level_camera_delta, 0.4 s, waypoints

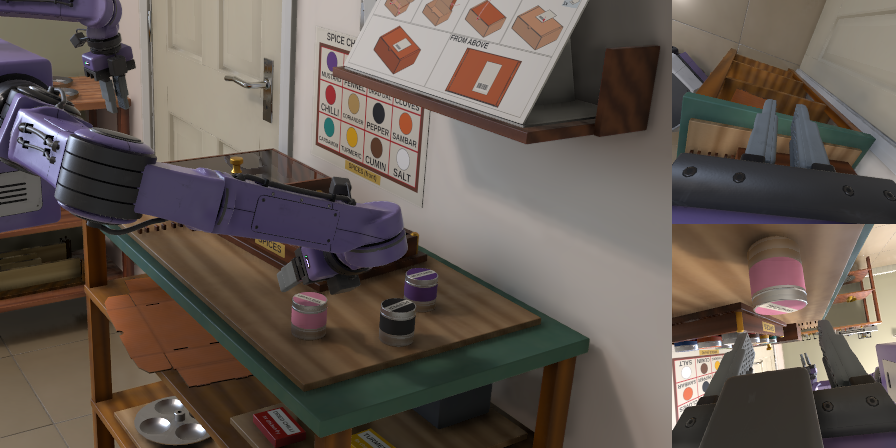R -14 525 1207, -37 60 71, -88 2 -48, 68. L -449 463 1938, 11 98 18, 72 -20 66, 18. Base. Camera 1466, 2 35 94, 100 -5 0

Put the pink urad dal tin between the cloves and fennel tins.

R501531496500501503500 L500500500 B500500500
